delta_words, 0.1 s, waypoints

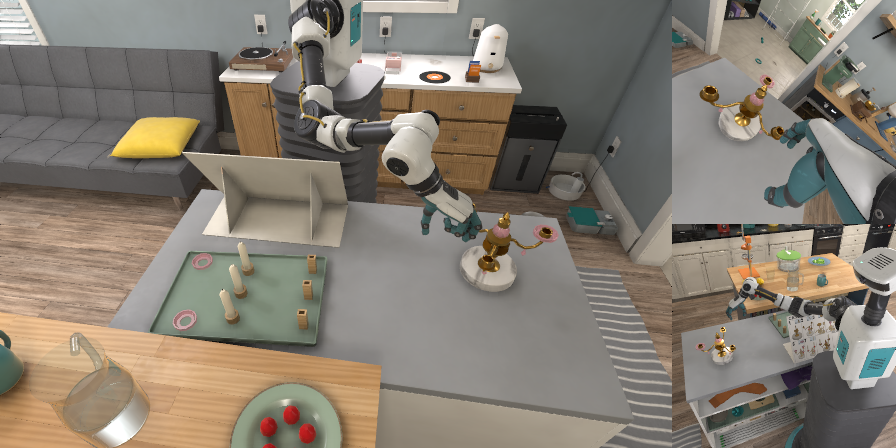R 222 578 597, -1 100 -1, 99 1 -17, 68, tips 15 5 125, 24 88 126, 6 88 126, -10 40 66, -21 39 60. Base. Camera 798, -2 68 74, 100 3 0

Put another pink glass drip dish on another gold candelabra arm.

R left 2 up 2 away 4 cw 1 open 1t500500500i500500500m500500500r500500500l500500500 B426507405
